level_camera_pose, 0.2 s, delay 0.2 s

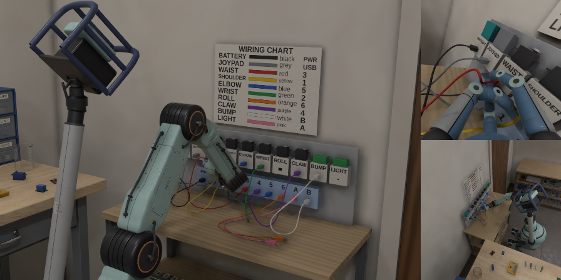R -3 486 1833, -34 0 94, 94 0 34, 13, tips 0 28 102, 7 0 146, -8 1 144. Base. Camera 652, 0 22 98, 100 -1 0
R499621708466500594594500534013t500500500i500500500m500500500 B500500500

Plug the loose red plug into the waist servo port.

R502622712466500594594500534025t500500498i504516501m502514504
